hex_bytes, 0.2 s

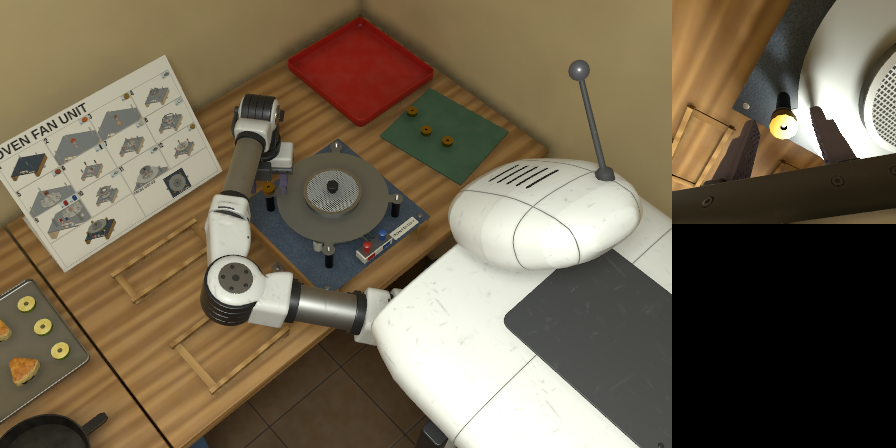R -139 1169 891, 0 100 0, 100 0 -4, 53. Base. Camera 1311, 0 83 56, 100 0 0

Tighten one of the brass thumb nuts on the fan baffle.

8008008008098002B2853800800800
